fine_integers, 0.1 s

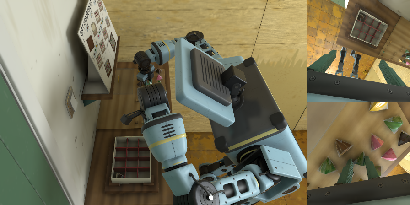R 428 -518 26, -14 -17 -98, -62 -76 22, 30. L 451 112 371, 3 -16 -99, 11 -98 16, 110. Camera 473 722 1150, -4 -69 -72, -100 7 -1
42812,-51822,2606,27634,-9876,-1106,2999,45120,11209,37135,29748,1699,369,11000

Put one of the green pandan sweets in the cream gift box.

42838,-51821,4862,27640,-9875,-1092,2508,45144,11175,37138,29748,1719,365,11000
